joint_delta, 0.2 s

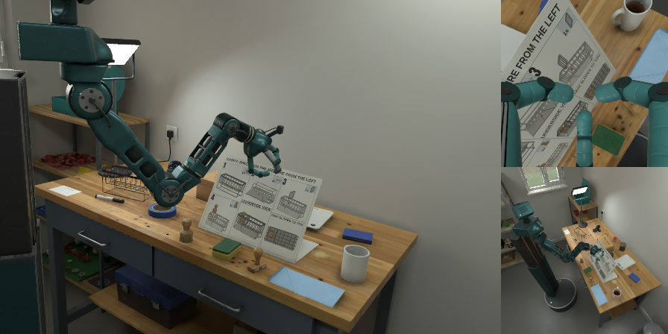R joints -4 32 112 12 -77 144, 649 35 288, 56 -16 -81, -71 -60 -38, 28, tips 0 -22 136, 19 11 137, -19 11 136. Torso joints 796. Base. Camera 36 -1189 704, 38 88 -28, 92 -37 7

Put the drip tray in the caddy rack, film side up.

R502501497502502499501t500500500i500500500m500500500 B552499472
